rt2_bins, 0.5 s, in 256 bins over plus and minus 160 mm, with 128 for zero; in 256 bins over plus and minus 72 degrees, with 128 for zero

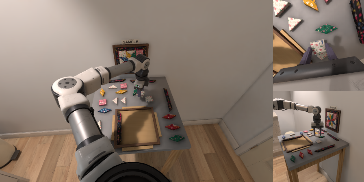R 797 -75 58, 2 0 -100, 91 -41 2, 44. Base. Head -4 46. Camera 250 -6 633, 70 -5 -72, -8 -100 0

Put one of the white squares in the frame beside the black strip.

0 43 188 125 128 128 159 162 128 128 128 128 128
